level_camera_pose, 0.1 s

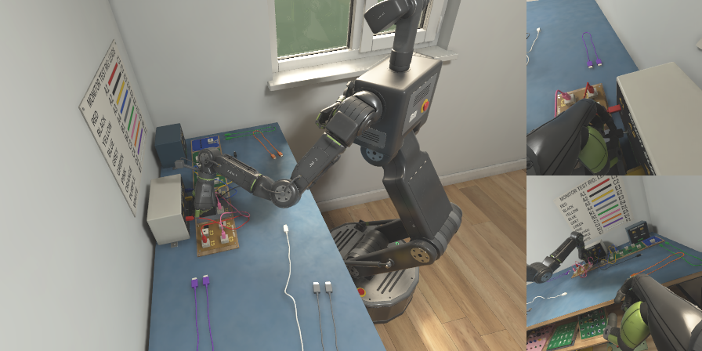R 214 765 1179, -13 50 -86, -99 0 15, 9, tips 18 30 106, 18 64 108, 7 43 74, -10 40 66, -21 39 59. L -331 838 815, -52 83 19, -21 -34 92, 1, tips 15 -34 107, 19 -56 110, 6 -45 63, -10 -43 55, -22 -42 50. Base. Camera 898, -6 65 76, 100 9 0
R554691545487550414401500515009t500500500i500500500m500500500r500500500l500500500 L417709454448583519479466592001t500500500i500500500m500500500r500500500l500500500 B500500500

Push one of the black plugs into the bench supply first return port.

Rt500499500r500500499 L417709454448583519479466592000t504484491i503516489
